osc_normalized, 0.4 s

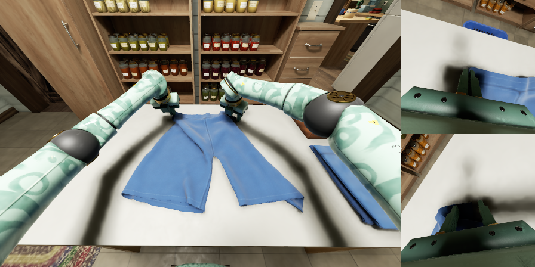R 718 -165 17, 29 -24 -93, -65 -76 -1, 45. L 734 137 35, 41 -11 -90, -4 -99 10, 3. Base. Head 0 46. Camera 200 0 432, 70 0 -72, 0 -100 0

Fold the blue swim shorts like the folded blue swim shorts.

[0.008, 0.008, 0.001, -0.005, 0.006, -0.001, 0.43, 0.000, 0.000, 0.000, 0.000, 0.000, 0.000, 1.00, 0.000, 0.000, 0.000, 0.000, 0.000]
